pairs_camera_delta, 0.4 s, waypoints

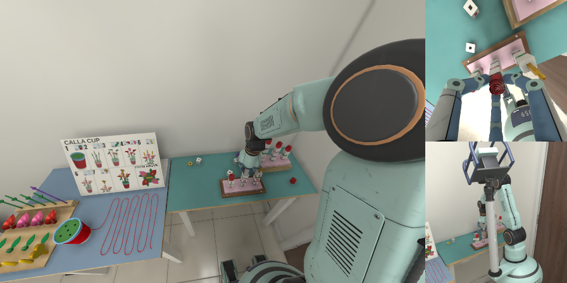R 156 139 660, 1 69 72, 65 55 -53, 25, tips 0 -21 145, 19 11 146, -17 9 146. Base. Camera 1523, 0 -69 -72

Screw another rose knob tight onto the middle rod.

position x=+0 y=+1 z=-1 rotation rx=-0.3 ry=-33.5 rz=-34.7 grip=+5 thumb thumb_x=+0 thumb_y=-2 thumb_z=+0 index index_x=+2 index_y=+0 index_z=+0 middle middle_x=+0 middle_y=+1 middle_z=+0 | base forward=+0 left=+0 turn_left=+0.0
